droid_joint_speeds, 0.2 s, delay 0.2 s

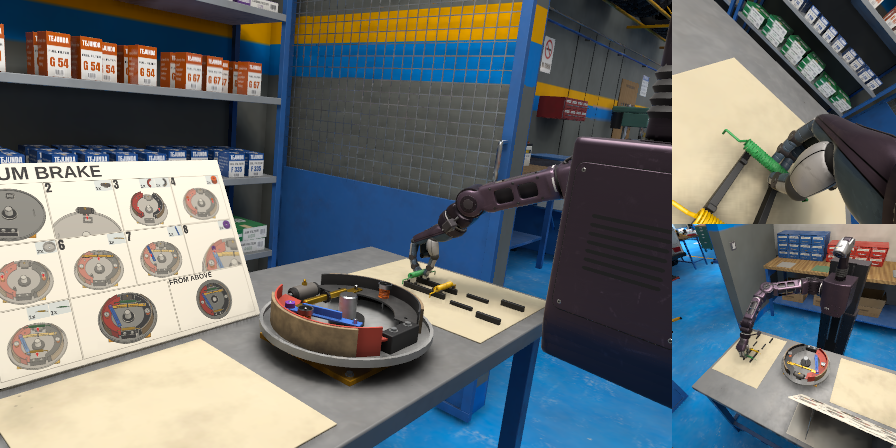R joints 95 51 -119 69 96 -31 10, 621 -324 36, 0 0 -100, 99 16 0, 8, tips 12 28 104, 19 49 105, 5 49 105, -8 33 50, -18 33 45. Torso joints 634. Base. Camera -137 550 378, 76 -61 -22, -61 -79 8

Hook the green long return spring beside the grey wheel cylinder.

[0.41, -0.16, -0.26, 0.65, -0.61, -0.14, 1.10, 1.00, 0.000, 0.000, 0.000, 0.000, 0.000, 0.000, 0.000, 0.000, 0.000, 0.000, 0.000, 0.000, -0.002, 0.005, -0.003, -0.001, 0.000, 0.000, 0.00]
